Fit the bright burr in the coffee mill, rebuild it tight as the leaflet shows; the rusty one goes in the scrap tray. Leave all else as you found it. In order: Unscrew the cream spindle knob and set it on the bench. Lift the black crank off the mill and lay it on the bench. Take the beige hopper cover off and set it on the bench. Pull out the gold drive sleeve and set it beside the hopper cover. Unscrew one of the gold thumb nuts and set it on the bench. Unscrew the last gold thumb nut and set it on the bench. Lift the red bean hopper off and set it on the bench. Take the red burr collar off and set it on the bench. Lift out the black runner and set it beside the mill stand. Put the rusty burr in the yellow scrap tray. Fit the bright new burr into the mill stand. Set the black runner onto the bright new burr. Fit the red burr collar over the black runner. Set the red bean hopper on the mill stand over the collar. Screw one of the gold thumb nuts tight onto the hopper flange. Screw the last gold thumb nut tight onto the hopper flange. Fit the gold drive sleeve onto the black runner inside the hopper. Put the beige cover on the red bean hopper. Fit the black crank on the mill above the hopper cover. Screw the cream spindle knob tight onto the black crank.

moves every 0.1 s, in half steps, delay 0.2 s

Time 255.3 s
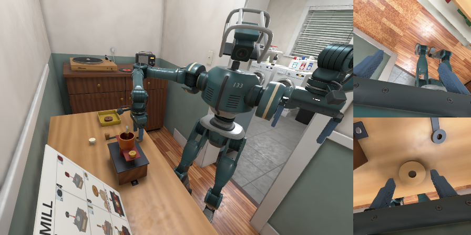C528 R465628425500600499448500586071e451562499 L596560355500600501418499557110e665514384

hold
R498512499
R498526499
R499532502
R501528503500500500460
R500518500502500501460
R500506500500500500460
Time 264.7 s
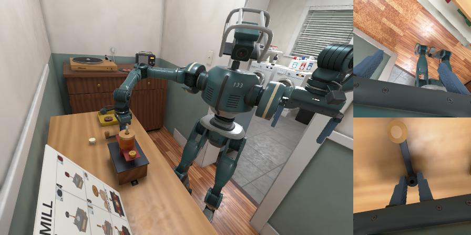C528 R444630430500600500442500581021e452563503 L596560355500600501418500557110e665514384

R532400430500504500500
R536400421
R538396417500504500500e508454419
R538396417e515452416
R538398417500504500500e523452412
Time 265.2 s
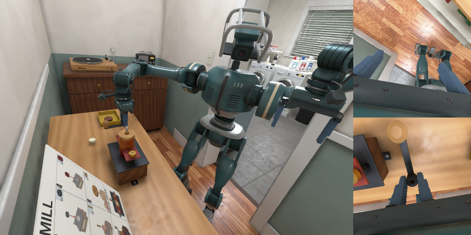C528 R451605414500600500444500583021e452556491 L596560355500600500418500557110e665514384

R539408413500504500500e532452408
R542414405499504502500
R544440405499504502500
R544466405
R533488426499502502500
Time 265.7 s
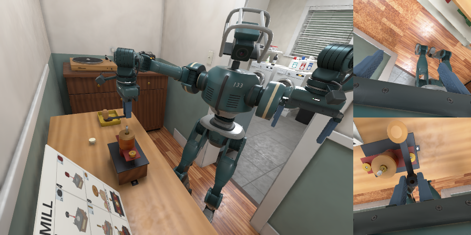C528 R462580391500600500447500585021e459544467 L596560355500600500418500557110e665514384

R521498451499502502500
R508502477
R503502492
hold
R501500498
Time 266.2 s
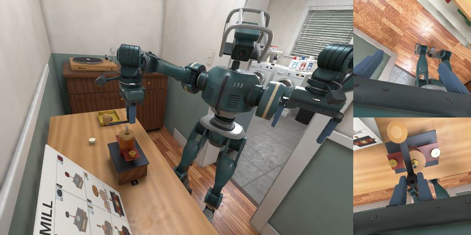C528 R469577376500600500448500585021e469540450 L596560355500600500418500557110e665514384

hold
hold
R491508503
R482514505499500502500
R481522504
R483526503
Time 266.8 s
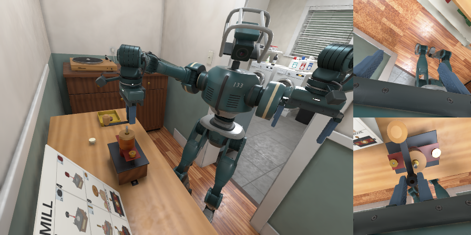C528 R468578376500600500448500585021e469541450 L597560355500600501418499557110e665514384

R489522502499500502500
R494516501
hold
R500502500
hold
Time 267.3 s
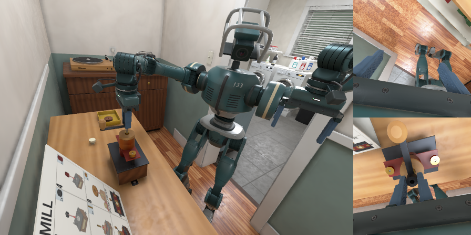C528 R465584377499600499448500585021e467543451 L596560355500600501418500557110e665514384

hold
R498506496
R494512494
R502512497
R509510501
R503506507
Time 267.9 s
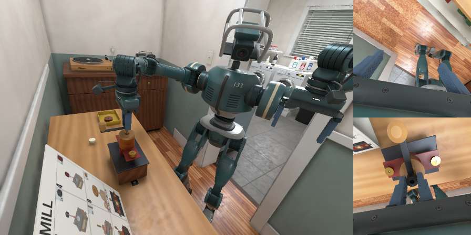C528 R465585377499600500448500585021e467544451 L597560355500600500418499557110e665514384

R494506508
R496508499
R498506492
R501506496
R500506500
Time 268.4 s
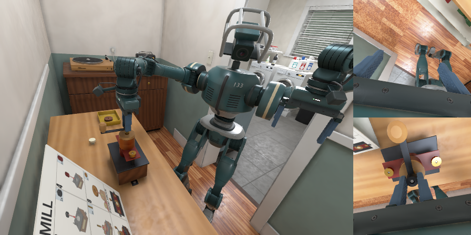C528 R465587377499600499448500585021e466545452 L597560355500600500418499557110e665514384

R501506503
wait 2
R500500500
hold
R500508500
R501516498
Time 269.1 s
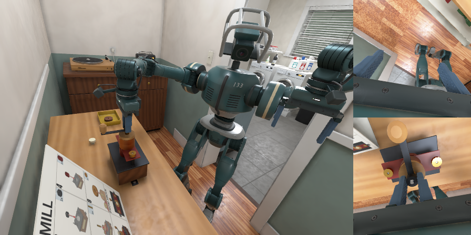C528 R465588377499600499448500585021e466545452 L596560355500600501418500557110e665514384

hold
R500504500
hold
hold
R500502500500500500514
hold
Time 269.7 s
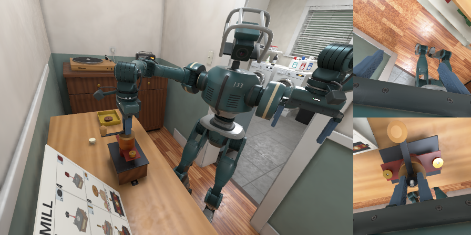C528 R465590377499600499448500585021e466546452 L597560355500600500418500557110e665514384

hold
hold
R500492500
R500480500
R500458500
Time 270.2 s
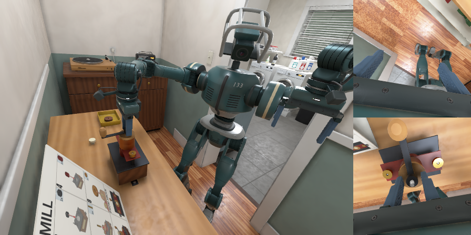C528 R465590377499600499448500585035e466547452 L596560355500600501418500557110e665514384

R500434500
R492426504500490500500
R477432513501474498500
R456458526501456498508
R437486537501438498500
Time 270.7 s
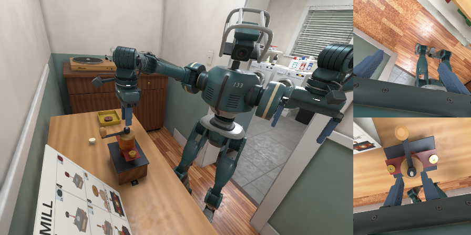C528 R464578377499600499446500584035e468541451 L597560355500600501418499557110e665514384

R423520547501424498500
R415552552501414498500
R418578551500414500500
R424594545500420500500
R431600543501426498500
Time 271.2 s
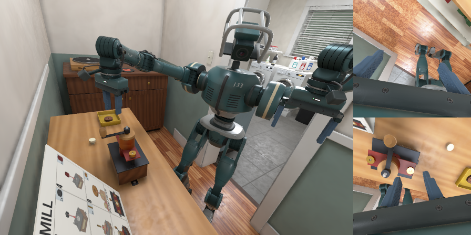C528 R448577387500600499409500540043e463542459 L597560355500600501418499557110e665514384

R432602541501428498500
R431602543500430500500
R431600543500430500500
R435594540500432500500
R442586536500438500500
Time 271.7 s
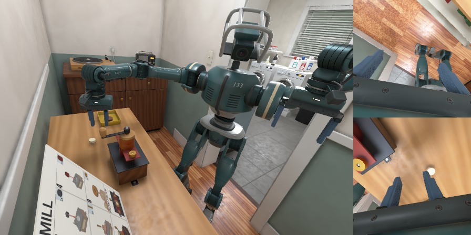C528 R428603399501600500404500474043e456555468 L596560355500600501418499557110e665514384

R455568528500452500500
R468546519500466500500
R484524509500480500500
R493508503
hold
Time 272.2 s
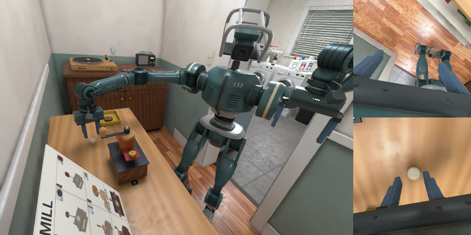C528 R415623407501600500427501432043e455564470 L596560355500600500418500557110e665514384

hold
R500500500
R500508500
R500524500
R500534500
R500536500499500502500
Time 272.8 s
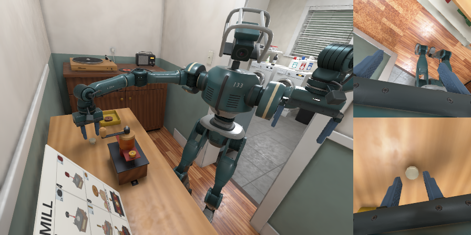C528 R414625407500600500429500429043e455565470 L597560355500600500418500557110e665514384

R500526500499500502460
R502514501500500500460
R500502500500500500460
R500500500500500500467
hold
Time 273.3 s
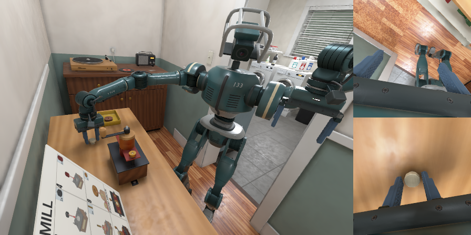C528 R414632407500600500429500429033e456568469 L596560355500600500418500557110e665514384

hold
R501490498
R501476498
R510450492500488500500
R524426482500472500500
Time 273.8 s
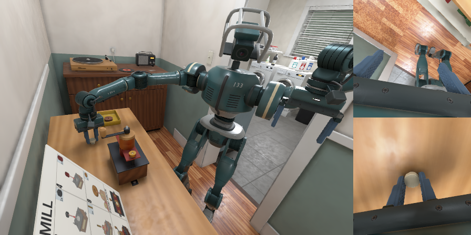C528 R414631407500600500429500429027e456568470 L596560355500600500418500557110e665514384

R543406468500450500500
R562398457501430498500
R574398451501418498500
R579396447501412498500
R577396446501410498500
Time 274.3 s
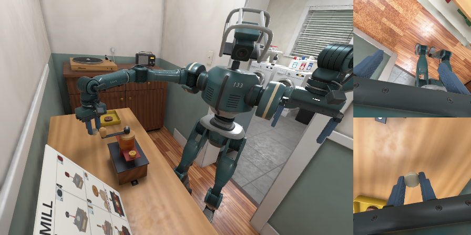C528 R422611401500600500457499410027e456559469 L596560355500600500418500557110e665514384

R576398447501412498500e528446454
R580406445501408498500
R585416441501400498500
R589440439501398498500
R585466441498402499500
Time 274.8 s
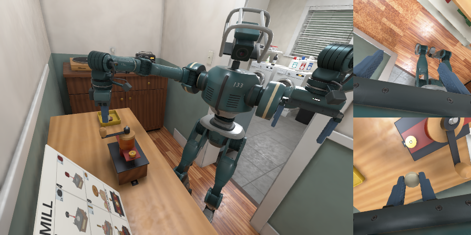C528 R443585388500600500537500407027e462546459 L596560355500600500418500557110e665514384

R568488452498420499500
R546496468500446500500
R524500485500472500500
R512502493500486500500
hold
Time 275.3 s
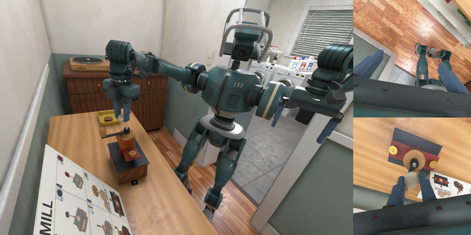C528 R462576374500600500591500459027e471541446 L597560355500600500418500557110e665514384

hold
hold
R500506507
R503514514
R504522515499500497500
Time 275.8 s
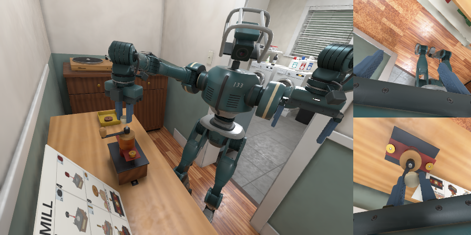C528 R464576374500600500594500465027e472542446 L596560355500600500418500557110e665514384

R506526513
R502522508
R501516503
hold
hold
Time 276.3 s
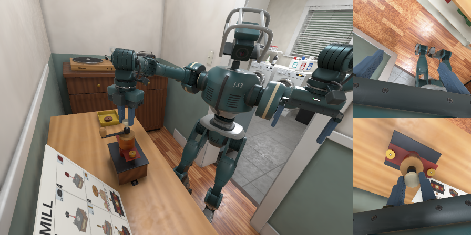C528 R465581377501600499594499465027e468545450 L596560355500600501418499557110e665514384

hold
R500504500
R500508500500508500500
R500508500499546502500
R500506500499588502500
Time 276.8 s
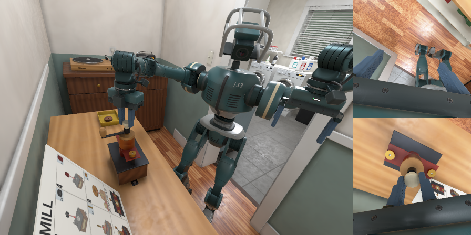C528 R465583377500600500593499464027e467545450 L597560355500600501418499557110e665514384

R500506500500610500500
R500506500500616500500
R500506500499616502500
R500506500499618502500
R500506500500618500500
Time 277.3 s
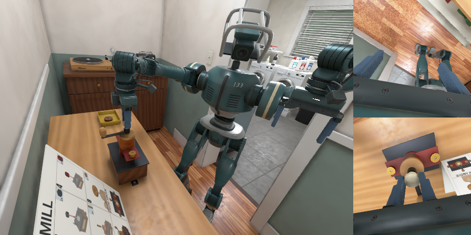C528 R465583377500600499536499407027e467545451 L597560355500600500418500557110e665514384

R500506500500616500500e502492501
R501506498501616503500
R501506498501616503500
R501506498499616502500
R501506498499616502500
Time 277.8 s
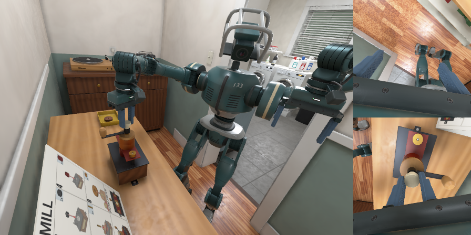C528 R465583377499600500437500423027e467544451 L597560355500600500418500557110e665514384

R499506497499616502500
R499506497501618503500
R499506497501618503500
R498506499501618503500
R498506499499618504500
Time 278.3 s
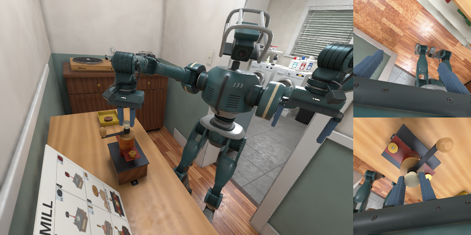C528 R465583377501600501401501516027e468543450 L597560355500600500418500557110e665514384

R498506499501618503500
R498506499502616504500
R498506499502616504500
R498506499503618502500
R498506499503618502500e506486499
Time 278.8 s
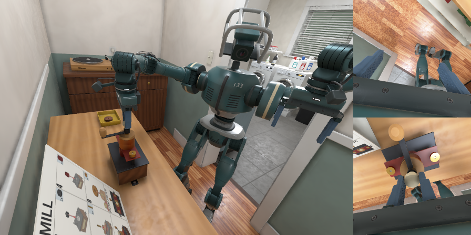C528 R465583377501600500465501594027e468542451 L597560355500600500418500557110e665514384

R498506499503618502500
R497506501503608502500
R497506501502570501500
R497506501503528499500
hold
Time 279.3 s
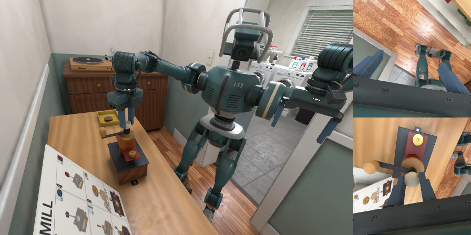C528 R465583377500600499559500581027e468540452 L597560355500600500418499557110e665514384

hold
R497504501503450499515
R497502501503402499500
R500498500501378498500
R502498501501378498500
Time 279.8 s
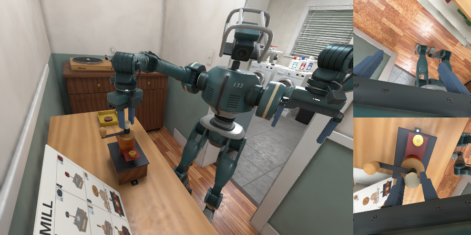C528 R465583377500600500544500590036e468540451 L597560355500600501418499557110e665514384

R502500501501376498500
R500502500501376498500
R498500499500380500500
R500498500500378500500
R500500500501378498500
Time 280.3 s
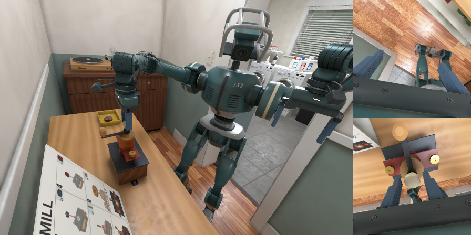C528 R465583377500600501439500579042e468542451 L596560355500600501418500557110e665514384

R500500500501378498500
R500500500499378497500
R500500500499378497500
R500500500501378498500
R500500500500378500500
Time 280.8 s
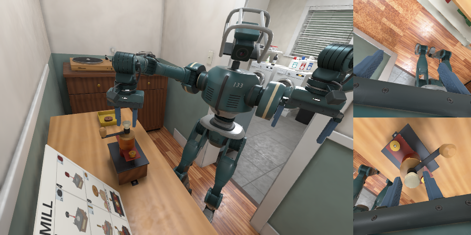C528 R465583377500600500402500481042e468543450 L597560355500600500418500557110e665514384

R500500500500376500500
R500500500501376498500
R500500500501378498500
R500502500501380498500
R500502500501378498500
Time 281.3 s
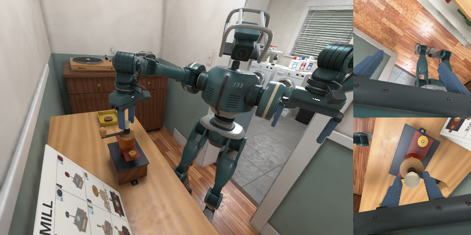C528 R465583377499600500474500404042e467544451 L596560355500600500418500557110e665514384

R500500500499378497500
R501500498499378497500
R500500500500394500475
R500500500500476500500
R500500500500566500500e501492503
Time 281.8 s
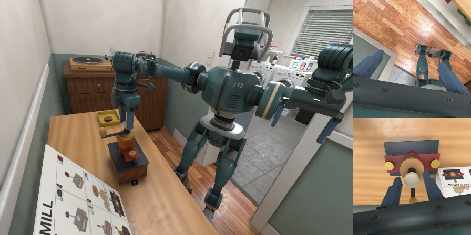C528 R465583377500600499574499433042e467546451 L596560355500600500418500557110e665514384

R500500500500614500500
R500500500501622503500
R500500500501624503500
R500500500501624503500
R500500500499622502500
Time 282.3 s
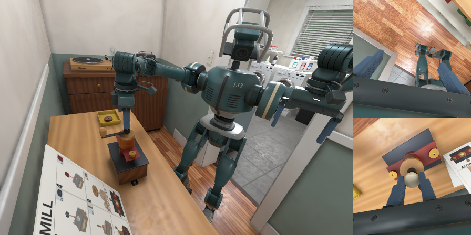C528 R465583377500600499516499401028e467545451 L596560355500600500418500557110e665514384

R500500500499620502500
R500500500500622500500
R498500499501622503500
R498500499501622503500
R498500499499622502500
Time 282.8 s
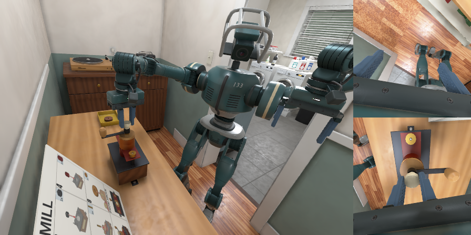C528 R465583377500600500419500442027e467544451 L597560355500600500418500557110e665514384

R498500499499624502500e502488501
R498500499501624503500
R498500499501624503500
R498500499499620504500
R498500499501622506500
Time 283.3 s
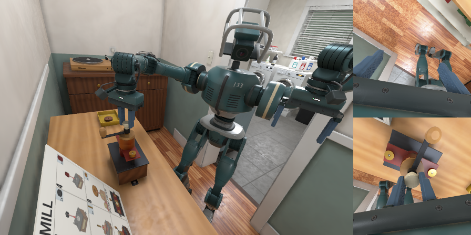C528 R465583377501600501412501547027e468542451 L597560355500600500418500557110e665514384

R498500499502622504500
R498500499502622504500
R498500499502620504500
R498500499503624502500
R498500499502614501500
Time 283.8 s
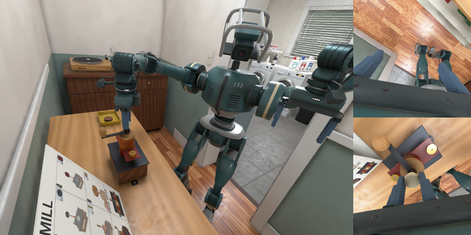C528 R465583377501600499503501600027e468542451 L597560355500600500418500557110e665514384

R498500499502574501500
R500500500503528499500
hold
hold
R500500500503450499515
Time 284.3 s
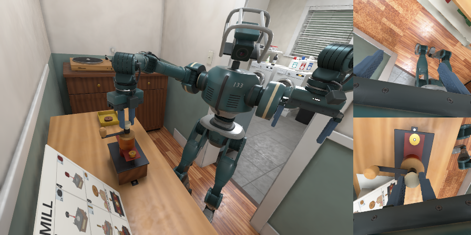C528 R465583377501600499564500577027e468541451 L597560355500600500418500557110e665514384

R500500500501400498500
R500500500501378498500
R499500502501376498500
R500500500501376498500
R500500500500376500500
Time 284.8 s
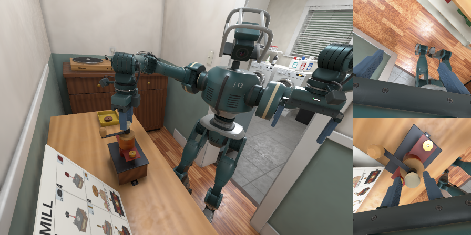C528 R465583377501600500502500600042e468542451 L596560355500600500418500557110e665514384

R500500500500380500500
R499500502501378498500
R500500500501378498500
R500500500500378500500
R500500500500378500500e499498502
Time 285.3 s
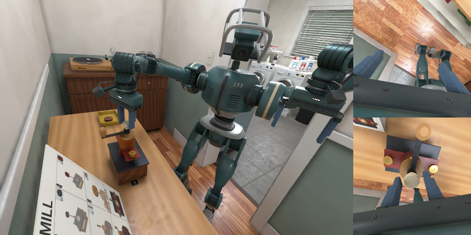C528 R465583377500600501411500546042e468543450 L596560355500600500418500557110e665514384

R500500500501378498500
R501500498499378497500
R500500500499378497500
R497500501501378498500
R500500500500380500500
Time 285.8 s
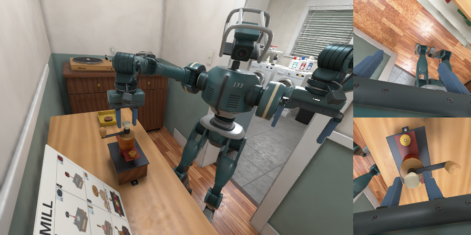C528 R465583377500600500420500440042e467544450 L597560355500600501418499557110e665514384

R501500498500378500500
R500500500501378498500
R500502500501376498500
R500502500501378498500
R500500500501378498500
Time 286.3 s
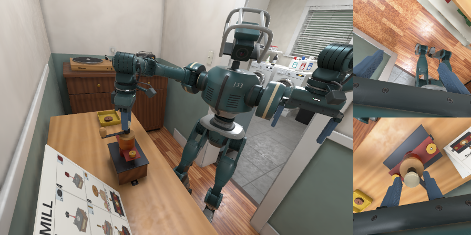C528 R465583377500600499517499401042e467545451 L596560355500600500418500557110e665514384

R500498500501394498475
R500500500500476500500
R500500500499566502500
R500500500499612502500
R500500500499622502500e501490503
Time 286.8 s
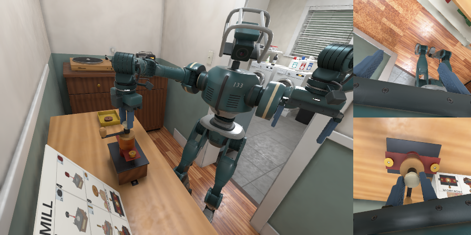C528 R465583377500600499573499432029e467546450 L596560355500600500418500557110e665514384

R500500500499624502500
R500500500499622502500
R500500500500624500500
R500500500499624502500
R500500500501622503500
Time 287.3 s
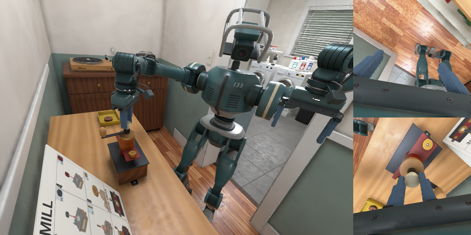C528 R465583377500600499472499404027e467544451 L596560355500600500418500557110e665514384

R500500500501624503500
R500500500499622502500
R498500499499620502500
R498500499501622503500
R498500499501624503500
